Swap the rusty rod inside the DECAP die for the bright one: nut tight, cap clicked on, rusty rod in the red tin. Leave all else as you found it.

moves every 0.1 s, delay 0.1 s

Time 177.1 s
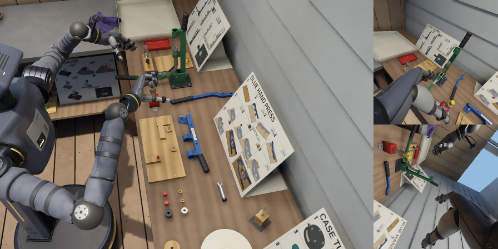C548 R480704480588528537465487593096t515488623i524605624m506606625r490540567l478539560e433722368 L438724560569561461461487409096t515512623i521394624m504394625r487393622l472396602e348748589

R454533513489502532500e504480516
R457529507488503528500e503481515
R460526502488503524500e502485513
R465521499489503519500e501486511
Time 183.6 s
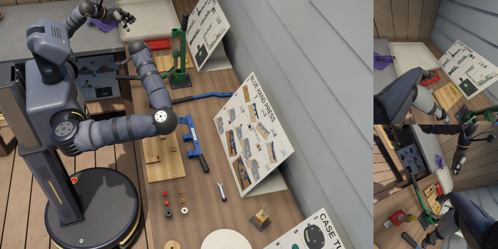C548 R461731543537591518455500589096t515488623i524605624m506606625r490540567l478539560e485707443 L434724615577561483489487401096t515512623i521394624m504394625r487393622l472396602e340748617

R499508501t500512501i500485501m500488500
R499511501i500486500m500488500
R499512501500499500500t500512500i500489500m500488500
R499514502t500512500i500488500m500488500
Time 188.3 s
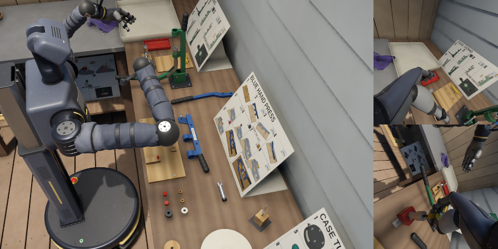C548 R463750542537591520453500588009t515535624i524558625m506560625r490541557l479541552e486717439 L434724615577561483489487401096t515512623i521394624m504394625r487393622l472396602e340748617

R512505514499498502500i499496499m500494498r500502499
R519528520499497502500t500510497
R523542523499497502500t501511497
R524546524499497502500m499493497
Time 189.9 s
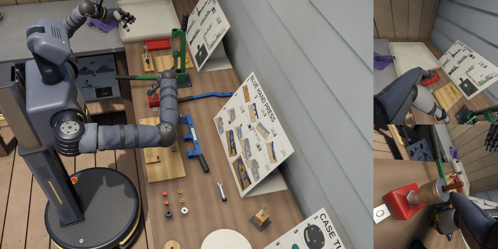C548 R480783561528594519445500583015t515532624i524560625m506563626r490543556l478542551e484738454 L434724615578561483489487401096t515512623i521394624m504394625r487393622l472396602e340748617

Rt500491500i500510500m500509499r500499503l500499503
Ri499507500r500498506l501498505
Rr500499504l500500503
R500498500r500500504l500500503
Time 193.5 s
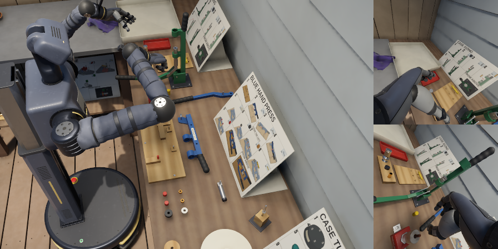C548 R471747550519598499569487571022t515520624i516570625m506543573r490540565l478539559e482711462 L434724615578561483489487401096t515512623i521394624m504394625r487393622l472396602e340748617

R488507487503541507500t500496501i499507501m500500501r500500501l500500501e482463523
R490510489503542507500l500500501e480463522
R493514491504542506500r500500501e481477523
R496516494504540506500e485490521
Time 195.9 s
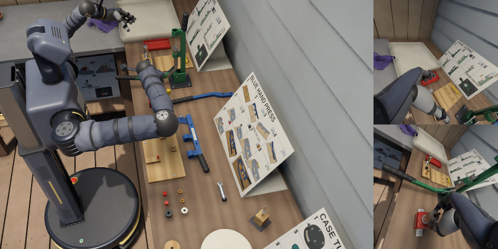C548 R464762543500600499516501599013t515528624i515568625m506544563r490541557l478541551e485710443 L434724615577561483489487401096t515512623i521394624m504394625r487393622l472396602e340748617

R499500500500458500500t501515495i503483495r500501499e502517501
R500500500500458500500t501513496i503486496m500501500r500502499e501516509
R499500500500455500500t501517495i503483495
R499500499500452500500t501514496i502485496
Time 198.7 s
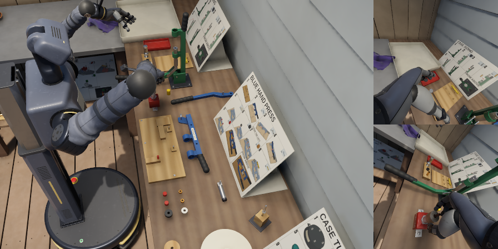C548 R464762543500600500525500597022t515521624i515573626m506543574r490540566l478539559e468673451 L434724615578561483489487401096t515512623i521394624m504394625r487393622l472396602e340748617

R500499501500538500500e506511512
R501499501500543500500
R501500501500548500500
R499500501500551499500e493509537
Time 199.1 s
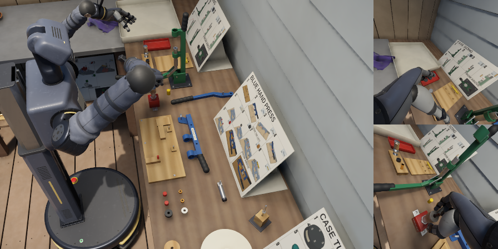C548 R464762543499600500575501566022t515521624i515573626m506543574r490540566l478539559e467674457 L435724615577561483489487401096t515512623i521394624m504394625r487393622l472396602e340748617

R498499501500552499500i500498500e507531535
R500501500500552500500t500505500i500494500e514546535
R501502499500552501500e513554535
R499501499499539501500t500504500i500495499e508543525
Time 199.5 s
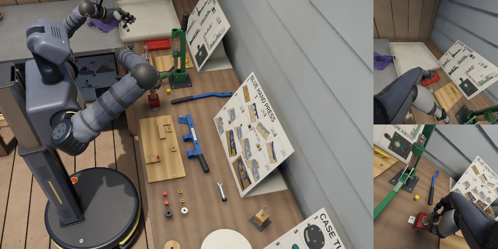C548 R464761544501600501600500495018t515524624i516569626m506543574r490540566l478539559e467684472 L434724615577561483489487401096t515512623i521394624m504394625r487393622l472396602e340748617

R498501499498518501500t500501500
Rt501508498i501490497m500500499r500500499l501500499
Rt501515496i502483495m500500497r500500497l501500497
R499500499500500500500t502519494i503479493
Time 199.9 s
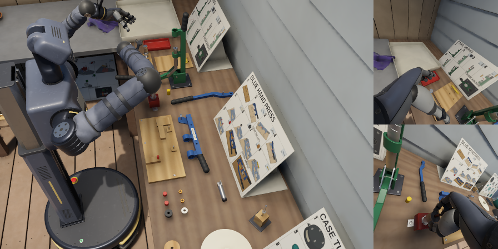C548 R464762544500600500595500470013t516527624i516566625m506543573r490540566l479539559e469695479 L434724616577561483489487401096t515512623i521394624m504394625r487393622l472396602e340748617

R499500499500486500500t501519494i503479493m500500497r500500497l500500497e510510490
R499500499500465501500t501519494i503479493m500500497r500500497e521517474
R499500498500452501500m500500497r500500497l500500498e524518464
R499500498500448500500t501517495i502480493m500500497r500500497l501501498
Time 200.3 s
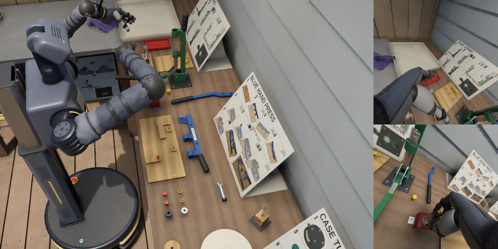C548 R464762544500600500600500503012t516528624i517565625m507544569r490540561l479540555e474699474 L434724616578561483489487401096t515512623i521394624m504394625r487393622l472396602e340748617

R500500499500448500500t500517495i501481494m500500497r500500497l501501498
R500500499500448501500t499516495i501482494m500500497l500501498
R500500498500448501500t499516496m500500497r500501498l500500498e513513455
R500500498501449501500t499515496i503483495l500501498
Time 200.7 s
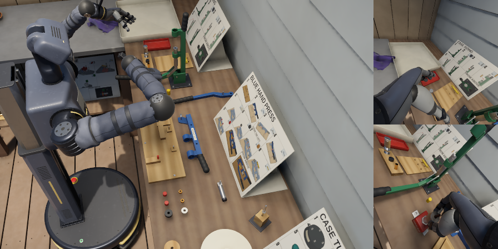C548 R464762544500600499570501572012t517527624i515565625m507544565r490540558l479541553e482704456 L434724616578561483489487401096t515512623i521394624m504394625r487393622l472396602e340748617

R501500499501451500500m500501498r499501498
R501500499501455500500
R501500499501457501500t498515496m500501499r499501499
R502501499500458501500r500502499
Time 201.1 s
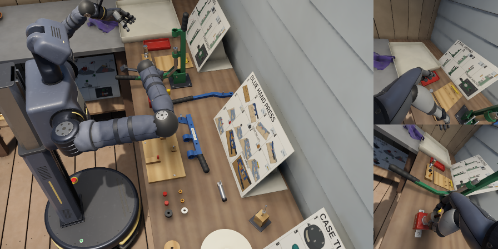C548 R463761544501600499506501600013t517527624i515565625m507545563r490541556l479542551e485711443 L434724615578561483489487401096t515512623i521394624m504394625r487393622l472396602e340748617

R502501500500458501500e501516507
R502500500500456501500
R502500500500453501500
R502501501500451501500
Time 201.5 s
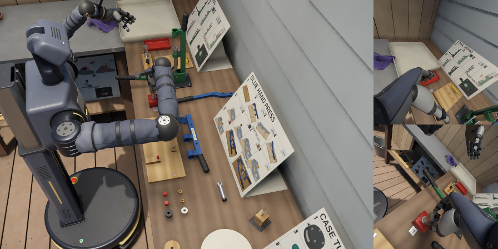C548 R463761543501600499445501584013t517527624i516565625m507545563r490543556l479542551e486719445 L434724615578561483489487401096t515512623i521394624m504394625r487393622l472396602e340748618

R502501501500449501500e492512542
R502501501500448501500
R501501501500447500500t497514496e485495550
R501501502500447500500e480477549
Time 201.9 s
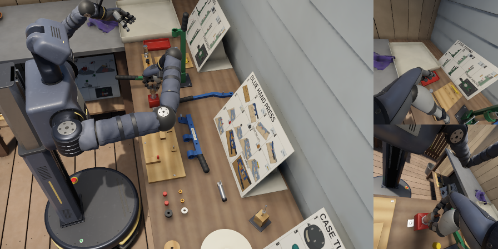C548 R464761543500600500403500523013t517527624i516565625m507545563r490543556l479542551e483725462 L434724615578561483489487401096t515512623i521394624m504394625r487393622l472396602e340748617

R501501502500447500500e477472548
R500500502500458501500t498508498i501490498
R500500502499479501500t500501500i500499500
R500500502499505500500t500499500i500501500e500498499
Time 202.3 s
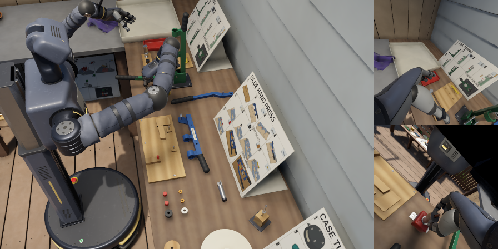C548 R464761543500600500409500458014t518527624i515566625m507545563r490543556l479542551e474717480 L434724615578561483489487401096t515512623i521394624m504394625r487393622l472396602e340748617

R500500502500530499500t499498500i500502500
R500500501500546500500t499496500i500503500e520500460
R500500499500552500500t499495500i500504500m500499502r500499502l500499501
R500499499501553500500t499497500m500499506r500498504l500499503e518493448
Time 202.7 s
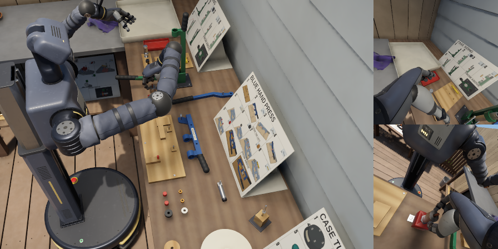C548 R464762544501600499400501504019t517524624i515570626m507545563r490543556l479542551e478717472 L434724616577561483489487401096t515512623i521394624m504394625r487393622l472396602e340748617

R500499499501552500500t499498500r500499503l500499503
R500499499501552501500t499499500i500501500m500500506r500499506l501499505e508482454
R500499500501551501500m500500506l500499503
R500499500501548500500t499500500r500500504l500500503e495458471
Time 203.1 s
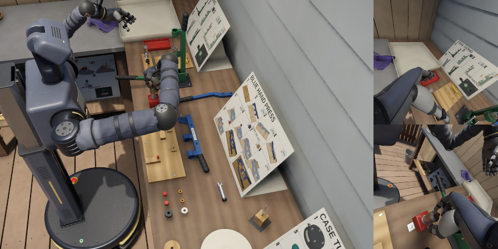C548 R464762543501600499431501573022t516521624i515572626m507544570r490541562l479540556e484712452 L434724615578561483489487401096t515512623i521394624m504394625r487393622l472396602e340748617

R499499500502543500500r500500502l500500502e487447484
R499499500502539500500r500500502
R499499500501536500500l500500501
R500499500500533500500l500500501e466441518
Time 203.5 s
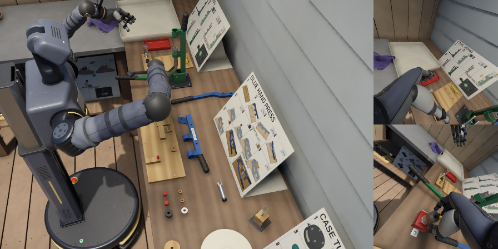C548 R464762544500600500487500599022t515521624i515573626m507544574r490541565l478540558e480692444 L434724615578561483489487401096t515512623i521394624m504394625r487393622l472396602e340748617

R500500500500530501500
R500500500500530501500e463459524
R500500500500532500500l501499501e478480518
R500499500500534500500e498501511
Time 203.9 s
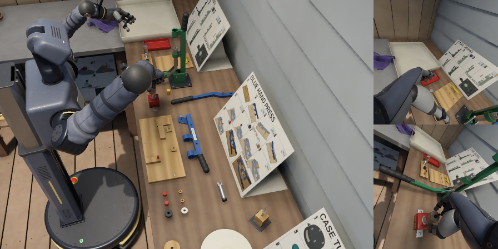C548 R464762543500600499533501595022t515521624i515573626m507544574r490541566l478540559e465670453 L434724615577561483489487401096t515512623i521394624m504394625r487393622l472396602e340748617

R500499500500536500500e509513511
R501500500500542500500e506515521
R500500501500549500500e499513531
R499500501500552500500e503523536
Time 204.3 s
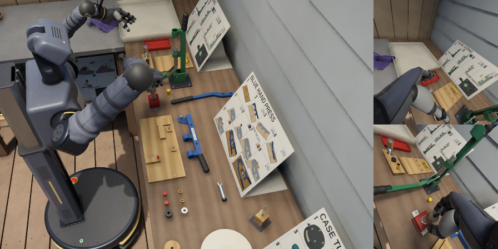C548 R464761543499600500580500560022t515521624i515573626m507544574r490541566l479539560e465673459 L434724615577561483489487401096t515512623i521394624m504394625r487393622l472396602e340748617

R499500501500552500500t500504500i500495499e511539536
R500501500499552500500i500494499e514551536
R500502499499549500500t500504500i500495500e510554534
R499502499499531500500t500504500i500497500e505535521
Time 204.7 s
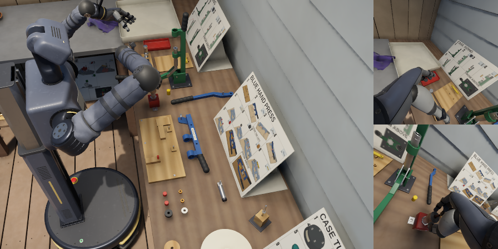C548 R464761544500600501599500488017t515524624i515568625m507544574r490541566l479539560e469687474 L434724615577561483489487401096t515512623i521394624m504394625r487393622l472396602e340748617

R498501499
Rt500505499i500495499l500500499
Rt501510497i502488497m500500497r500500497l500500497
R500500499499497501500t501514496i502483495l501500497e503504497
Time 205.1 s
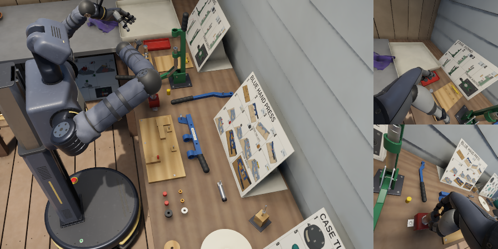C548 R464761544501600500595499470014t516527624i515567625m507544573r490541566l479539559e470696479 L434724615578561483489487401096t515512623i521394624m504394625r487393622l472396602e340748617

R500500500500479501500m500500497r500500497e513511484
R500500500500459501500t500515496i502483495m500500497r500500497l501501497e521513469
R500500499500449500500m500500497e523513460
R499500499500448500500m500500497r500500497l500500498
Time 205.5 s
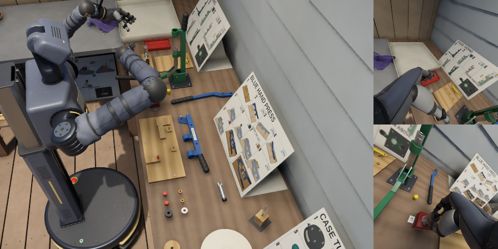C548 R464761544500600500600500501013t516527624i515566625m507544570r490541562l479539556e475700472 L434724616578561483489487401096t515512623i521394624m504394625r487393622l472396602e340748617

R499500499500448500500m500500497r500500497l500500498
R500500499501448501500
R500500499501449501500m500500497r500501498l500501498
R500500499500450501500
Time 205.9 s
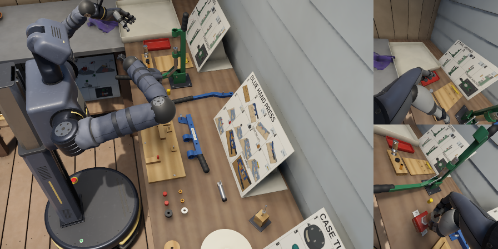C548 R464761544500600499563500577013t516527624i515566625m507544566r490540558l479540553e483705454 L434724615578561483489487401096t515512623i521394624m504394625r487393622l472396602e340748617

R500500500500453501500
R501501500501457501500m500501498r499501499l500501499e504516482
R501500500501459501500
R501500500500459501500
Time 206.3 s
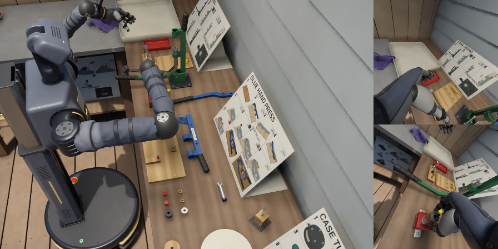C548 R464761543501600500500500600013t516527624i515566625m507545563r490542557l479541551e486712443 L434724615578561483489487401096t515512623i521394624m504394625r487393622l472396602e340748617

R501501500500458501500r500501499e501519510
R501501500500455501500
R501501500500452501500
R501501501500450501500
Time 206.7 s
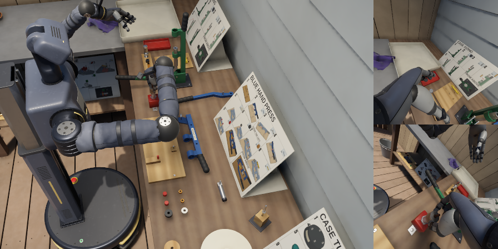C548 R464761543501600500439501579013t516527624i515566625m507545562r490543556l478541551e486720446 L434724615578561483489487401096t515512623i521394624m504394625r487393622l472396602e340748617

R501501501499448501500e490507545
R500501501499448500500
R500501501499448500500e483487550 Le500499500
R500501501499447501500t498515496l500501500e478471549
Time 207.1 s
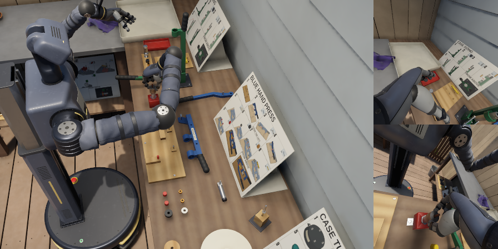C548 R464761543501600501401500515013t517527624i515566625m507545562r490543556l478541551e482725464 L434724615578561483489487401096t515512623i521394624m504394625r487393622l472396602e340748617

R500500501499449500500t498513497i502486496e476474546
R500500501499466500500t499505499i501494499l501500500
R500500501499489500500t500499500i500501500l500499500
R500500500499516500500t500498500i500502500
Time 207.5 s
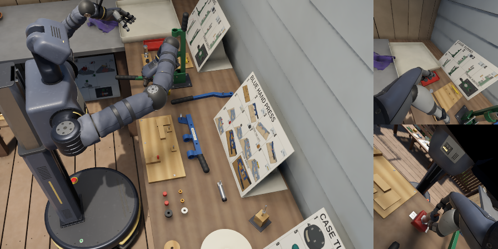C548 R464761543500600501410500457014t517527624i515566625m507545562r490543556l478542551e474716481 L434724616578561483489487401096t515512623i521394624m504394625r487393622l472396602e340748617

R500500500499539500500t500497500i500503500e517500469
R500500500500549500500t500496500i500503500
R500499499500552500500e519495450
R500499499500553500500t499498500i500502500m500499502r500499502l501500501
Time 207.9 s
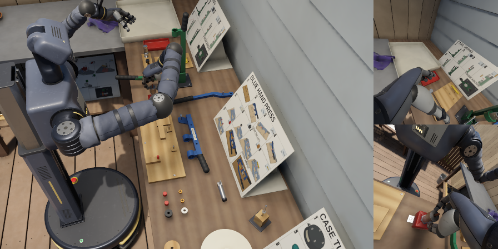C548 R464761544501600500401501511020t517523624i515570625m507545562r490543556l478541551e479717470 L434724615577561483489487401096t515512623i521394624m504394625r487393622l472396602e340748617

R500499500500553501500m500499507r500499504l501499504
R499499500501552501500t499499500i500501500m499499509l501499503e506478457
R499499499501550500500t499499500i500501500m499499507r500499506l500499505
R499498499501546500500t499499500m500500505e493455475
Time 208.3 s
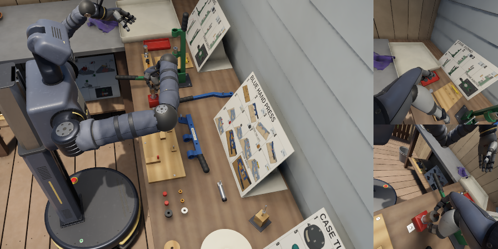C548 R464761544501600499437501578021t516522624i515572625m506543570r490542560l478540554e484711450 L434724615578561483489487401096t515512623i521394624m504394625r487393622l472396602e340748618

R499499500501541501500m500500502r500499505l500500503e486448489
R500499500501538501500m500501502r500500502
R499500500500534500500t499500500r500500502l501500501
R500500500500531500500m500500501l501500501e466445519
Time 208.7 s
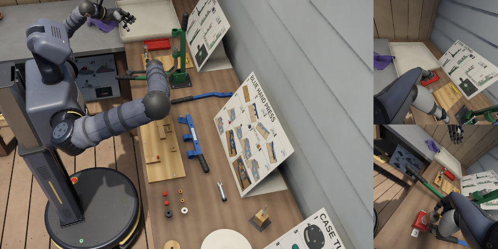C548 R464761543500600500493500600022t516521624i515573625m506544574r490541565l478540558e479690444 L434724615577561483489487401096t515512623i521394624m504394625r487393622l472396602e340748617

R500500500500530500500e467455521
R499500500500532500500l500499501e480478516
R500500500500535500500e497500512
R501499500500538500500e504509514
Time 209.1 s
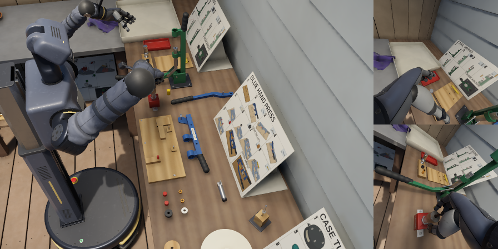C548 R463761543500600499538500592022t515521624i515573625m506543574r490541566l479539559e467673452 L434724616578561483489487401096t515512623i521394624m504394625r487393622l472396602e340748617

R501499500500543500500
R500500501500548500500
R499500502500551500500e494512538
R499500501500553499500t500501500i500498500e509534536
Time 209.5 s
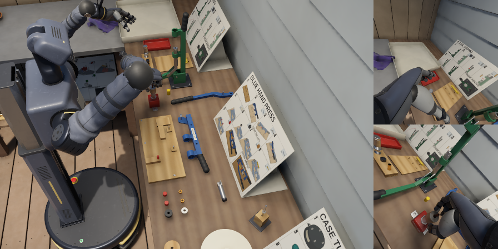C548 R464761544500600500587500550022t515521624i515573625m506543574r490540566l479539559e465673461 L434724615578561483489487401096t515512623i521394624m504394625r487393622l472396602e340748617

R500501499500553500500t500505500i500495500e514548536
R501501499499552501500e512554535
R499501499499537501500t500504500i500495500e507542525
R498501499499516500500t500499500i500499500
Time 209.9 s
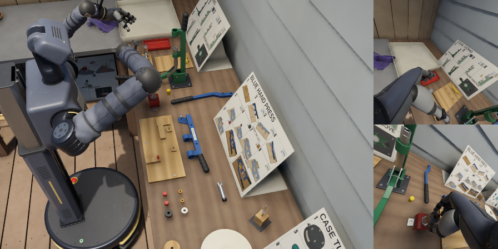C548 R464761544500600501597500477017t515524624i515569625m506543574r490540566l479539559e469691476 L434724615577561483489487401096t515512623i521394624m504394625r487393622l472396602e340748617

Rt500505499i500495499m500500499r500500499
Rt501511498i501488497m500500497r500500497l501501498
Rt502516496i502483495
Rm500500497r500500497l501500497
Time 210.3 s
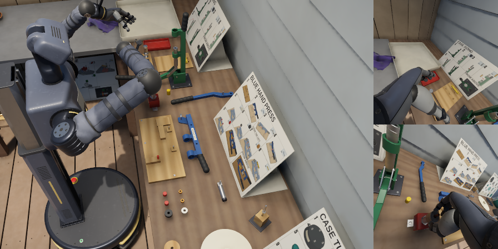C548 R464761544500600500595500470013t515527624i515566625m506543572r490541564l479539558e470696479 L434724615577561483489487401096t515512623i521394624m504394625r487393622l472396602e340748617

R499500500499493501500t501517495i502484495m500500497r500500497l500500498e505507496
R499500500500474501500t501516496m500500497r500500497l500500498e514511482
R500500500500457500500m500500497r500500497l500500498e521513468
R500500499500449500500e523514459
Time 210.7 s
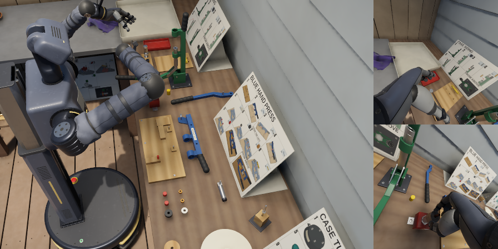C548 R464761544500600500600500495012t515528624i515566625m507543568r490540561l479540555e473698476 L434724616578561483489487401096t515512623i521394624m504394625r487393622l472396602e340748617

R500500499500448500500m500500497r500501497l500501498
R500501500501448500500
R500500500501448501500i503483495m500500497r500501498l500501498
R500500499500449501500
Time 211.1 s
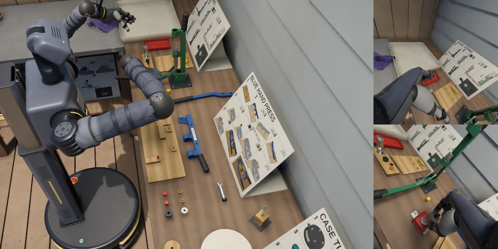C548 R464761544500600500574500567012t515527624i515566625m507543565r490541558l479540553e482704457 L434724615578561483489487401096t515512623i521394624m504394625r487393622l472396602e340748617

R500501500500451500500m500501498r499501498l500501498e507514468
R500501500501454501500
R500501500501457501500
R501501500500459501500
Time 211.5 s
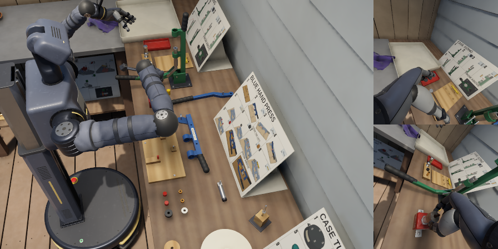C548 R464761543500600500512500599013t515527624i515566625m507544563r490542556l478542551e485710443 L434724615578561483489487401096t515512623i521394624m504394625r487393622l472396602e340748617

R501501500500459501500
R501501500500457500500e501520511
R500501500500454500500
R500501500500452500500
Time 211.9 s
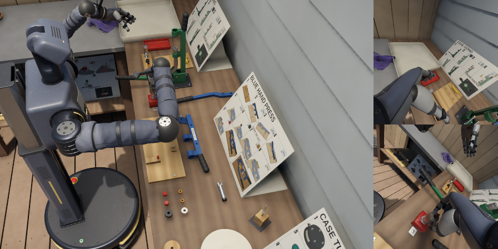C548 R464761543501600500451500587013t516527624i515566625m507544563r490542556l478542551e486719444 L434724615578561483489487401096t515512623i521394624m504394625r487393622l472396602e340748617

R501501500500449501500e494513540
R501501501499448500500t499516495m500501500r500501500
R500501501499448500500
R500501500499447500500e482485550 Le500500499
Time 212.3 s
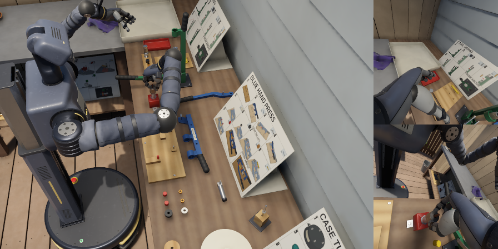C548 R464761543500600501405500530013t516527624i515566625m507545563r490543556l478542551e483725460 L434724615577561483489487401096t515512623i521394624m504394625r487393622l472396602e340748618

R500501500499447500500e478469547
R500501501499451499500t499512497i502487497
R500500501499470499500t500504499i501496499e484490527
R500500501499494500500t500499500i500501500
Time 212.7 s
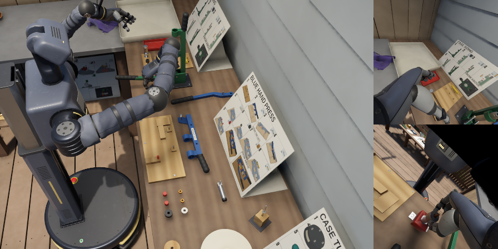C548 R464761544499600501409500460014t517527624i516566625m507545563r490543556l478542551e475717479 L434724615578561483489487401096t515512623i521394624m504394625r487393622l472396602e340748617

R500500500499521499500t499498500i500502500
R500500499499541499500t499497500i500502500e518500465
R501500499499550500500t500496500i500503500
R501499499500552500500
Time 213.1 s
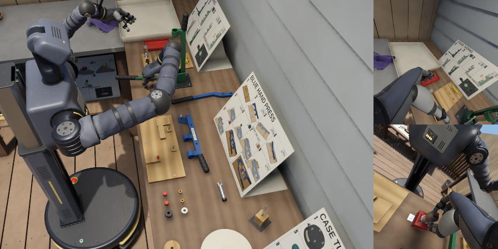C548 R464761544500600500400500496018t516524624i516569625m507545563r490543556l478542551e478717474 L434724616577561483489487401096t515512623i521394624m504394625r487393622l472396602e340749617

R500498499500553500500t500498500i500502500m500499503r500499502l500499502e515490449
R499499499500553500500t499499500i500502500m500498507r500497504l500499503
R499499499501552500500m500498507r500498506l501497504e505476457
R499499499501550500500m500500506r500499504l501499505e499465466
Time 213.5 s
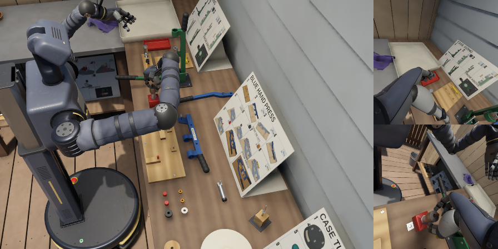C548 R464761544500600499426501567021t516522624i516572625m507544568r490541559l478540553e484713454 L434724615578561483489487401096t515512623i521394624m504394625r487393622l472396602e340748618

R500499499501545500500i499501500m500500505e491453479
R500500500501540500500t499499500r500500502l500501503
R500500500500537500500r500500502l500500502e478444502
R499500500500533500500r500500502
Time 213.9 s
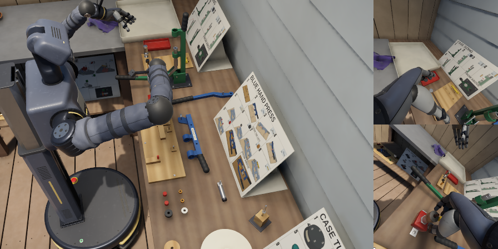C548 R464761544500600500482500598022t515521624i515573625m507543574r490540563l478540558e481695444 L434724615577561483489487401096t515512623i521394624m504394625r487393622l472396602e340748617

R499499499500531500500r500500502
R500499499500530500500r500500502l501500501e469460519
R500500500500532500500e483481515
R500501500500536500500e499502512
